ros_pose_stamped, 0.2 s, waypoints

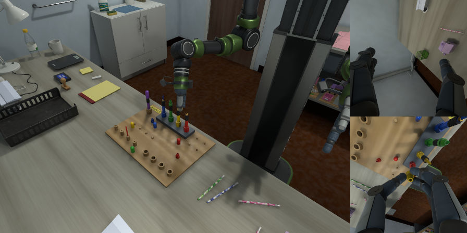R 435 -296 190, -2 -2 -100, -85 -53 3, 7, tips 0 -12 145, 12 11 147, -12 12 147. L 545 222 406, 86 0 -51, -51 0 -86, 126, tips 0 75 145, 12 -74 147, -12 -74 147. Base. Camera 1047 142 775, -60 -46 -65, -60 80 -1
right_pose: {position: {x: 0.4346, y: -0.2956, z: 0.1900}, orientation: {x: 0.873, y: -0.487, z: -0.006, w: 0.014}}
right_gripper: {position: 0.0069}
right_thumb: {thumb_x: 0.0000, thumb_y: -0.0123, thumb_z: 0.1450}
right_index: {index_x: 0.0115, index_y: 0.0113, index_z: 0.1471}
right_middle: {middle_x: -0.0115, middle_y: 0.0120, middle_z: 0.1466}
left_pose: {position: {x: 0.5455, y: 0.2224, z: 0.4057}, orientation: {x: -0.615, y: 0.614, z: -0.349, w: 0.349}}
left_gripper: {position: 0.1261}
left_thumb: {thumb_x: 0.0000, thumb_y: 0.0752, thumb_z: 0.1454}
left_index: {index_x: 0.0115, index_y: -0.0741, index_z: 0.1465}
left_middle: {middle_x: -0.0115, middle_y: -0.0741, middle_z: 0.1465}
base: {forward: 0.0000, left: 0.0000, turn_left: 0.000}

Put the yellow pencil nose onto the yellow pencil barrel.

right_pose: {position: {x: 0.4058, y: -0.3282, z: 0.1894}, orientation: {x: 0.888, y: -0.460, z: -0.009, w: 0.023}}
right_gripper: {position: 0.0000}
right_thumb: {thumb_x: 0.0000, thumb_y: -0.0062, thumb_z: 0.1426}
right_index: {index_x: 0.0115, index_y: 0.0053, index_z: 0.1450}
right_middle: {middle_x: -0.0115, middle_y: 0.0073, middle_z: 0.1448}
left_pose: {position: {x: 0.5455, y: 0.2225, z: 0.4056}, orientation: {x: -0.615, y: 0.615, z: -0.349, w: 0.350}}
base: {forward: 0.0002, left: 0.0000, turn_left: 0.000}
